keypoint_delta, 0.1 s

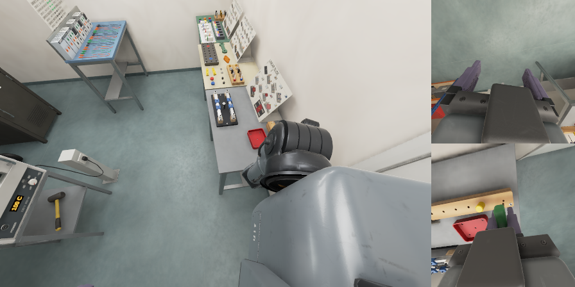R 454 768 414, 3 100 1, 14 1 -99, 20. L -469 703 -243, 0 100 0, 22 0 98, 94. Base. Head -77 60. Camera 1754, 0 87 50, 100 0 0

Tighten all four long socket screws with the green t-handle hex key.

R501506499501500492499500508 E500500
